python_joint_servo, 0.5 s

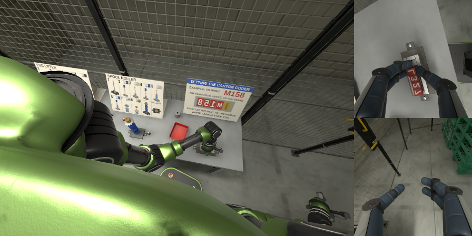R joints 73 -4 91 66 -57 40, 337 -685 153, 40 -71 -58, -90 -42 -11, 35, tips 0 -26 146, 12 25 147, -12 26 147. L joints -37 5 84 24 -105 27, 386 -81 65, 21 -28 -94, -96 10 -24, 11, tips 0 14 145, 12 -10 145, -12 -17 147. Torso joints 816. Base. Head 26 63. Camera 89 26 952, 41 20 -89, 44 -90 0
right.servo_j([1.276, -0.075, 1.593, 1.151, -1.002, 0.703])
right.gripper.move(0.035)
right.move_thumb(0.000, -0.026, 0.146)
right.move_index(0.012, 0.025, 0.147)
right.move_middle(-0.012, 0.026, 0.147)
left.servo_j([-0.647, 0.080, 1.470, 0.420, -1.834, 0.474])
left.gripper.move(0.011)
left.move_thumb(0.000, 0.014, 0.145)
left.move_index(0.012, -0.010, 0.145)
left.move_middle(-0.012, -0.017, 0.147)
torso.move(0.816)
base.move(0.000, 0.000, 0.000)
head.move(0.451, 1.098)

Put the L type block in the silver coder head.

left.servo_j([-0.642, 0.080, 1.433, 0.415, -1.802, 0.455])
left.gripper.move(0.000)
left.move_thumb(0.000, 0.011, 0.144)
left.move_middle(-0.012, -0.010, 0.145)
head.move(0.449, 1.098)
